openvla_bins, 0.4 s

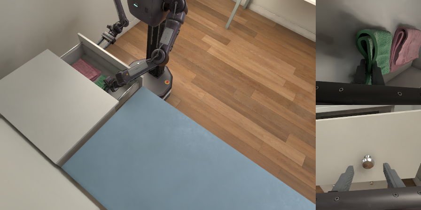R -464 -482 1663, -61 77 -20, -79 -57 23, 61. L -391 -149 1542, -58 1 81, -55 -74 -39, 10. Base. Camera 1940, 9 -48 -87

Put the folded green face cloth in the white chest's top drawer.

128 128 128 128 128 128 142 128 128 128 129 128 127 58 128 128 128
